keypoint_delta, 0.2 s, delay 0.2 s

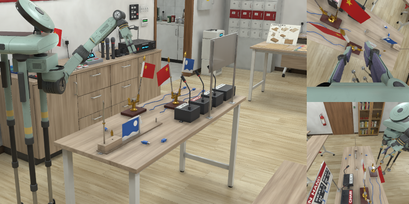R -127 434 2449, 38 86 -33, -19 -28 -94, 35. Base. Camera 1625, 0 31 95, 100 -1 0

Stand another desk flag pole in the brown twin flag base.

R499499499500500500500500500 B442431500
